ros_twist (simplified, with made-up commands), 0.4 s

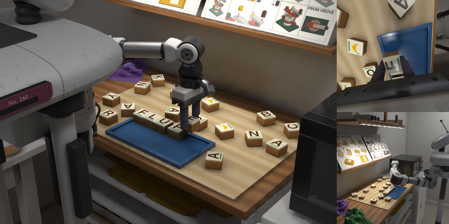R 631 -66 932, 0 -1 -100, -100 3 0, 39. Base. Camera -408 -843 1624, 69 57 -45, 64 -77 0

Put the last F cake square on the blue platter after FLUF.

twist: {linear: {x: 0.000, y: 0.016, z: -0.095}, angular: {x: 0.00, y: 0.00, z: 0.00}}
gripper: {position: 0.038}
cmd_vel: {linear: {x: 0.000, y: 0.000}, angular: {z: 0.000}}
